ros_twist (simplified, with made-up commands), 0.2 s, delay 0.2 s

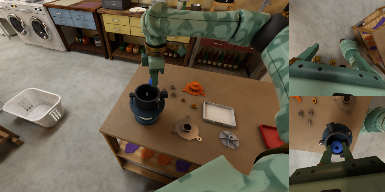R 455 -212 245, -1 -1 -100, -94 33 1, 32. L 404 402 358, 0 0 -100, 0 -100 0, 110. Base. Head -23 48. Camera 122 -30 573, 61 -26 -74, -39 -92 0

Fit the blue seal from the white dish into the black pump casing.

right_twist: {linear: {x: 0.006, y: 0.014, z: -0.022}, angular: {x: 0.00, y: -0.04, z: 0.15}}
right_gripper: {position: 0.000}
left_twist: {linear: {x: 0.000, y: 0.000, z: 0.000}, angular: {x: 0.00, y: 0.00, z: 0.00}}
left_gripper: {position: 0.110}
cmd_vel: {linear: {x: 0.000, y: 0.000}, angular: {z: 0.00}}
head: {pan: 0.00, tilt: 0.00}
